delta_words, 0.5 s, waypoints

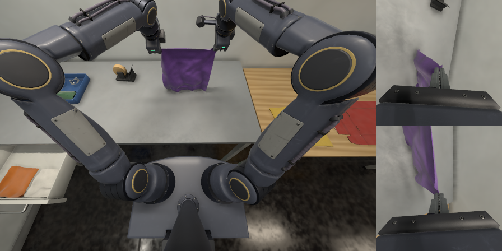R 126 347 573, -1 86 51, -2 -51 86, 2. L -136 357 572, -1 85 52, -1 -52 85, 2. Base. Head 0 63. Camera 1487, 0 89 45, 100 0 0

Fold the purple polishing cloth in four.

R right 1 down 24 near 67 tipnear 6 close 2 L right 1 down 24 near 67 tipnear 6 close 2 B500500500
